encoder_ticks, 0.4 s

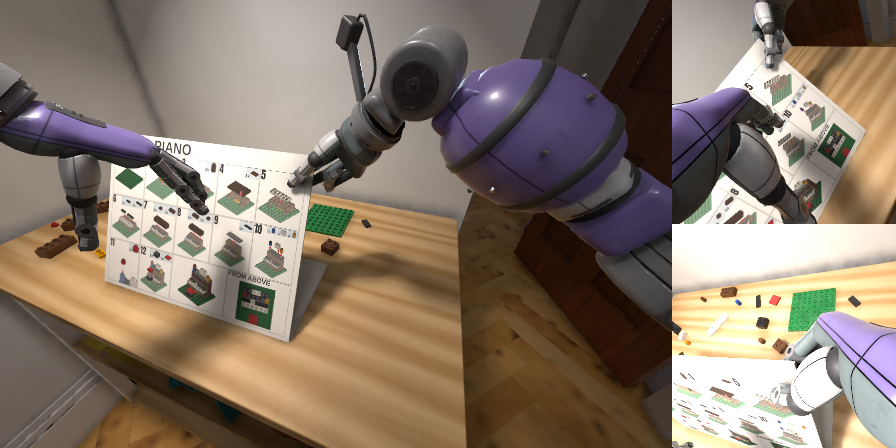R joints 119 23 -59 97 -107 78 -70, 570 91 228, -14 81 -56, 86 -19 -48, 0, tips 15 37 124, 24 51 126, 7 51 125, -10 42 57. L joints 108 73 -37 118 102 -87 1, 453 252 224, 0 0 -100, -71 71 0, 96, tips 15 12 123, 21 -106 124, 4 -106 125, -12 -107 122. Torso joints 259. Base. Head 4 35. Camera 217 7 398, 82 6 -57, 7 -100 0
3404,2306,1371,3154,834,2930,1257,0,15,37,124,24,51,126,7,51,125,-10,42,57,3281,2880,1624,3386,3212,1064,2055,96,15,12,123,21,-106,124,4,-106,125,-12,-107,122,259,0,0,2048,2095,2446

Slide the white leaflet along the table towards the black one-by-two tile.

3365,2460,1428,3257,907,2944,1205,0,16,50,119,22,45,122,5,44,121,-10,43,55,3281,2880,1624,3386,3212,1063,2056,96,15,12,123,21,-106,124,4,-106,125,-12,-107,122,259,0,0,2048,2095,2446
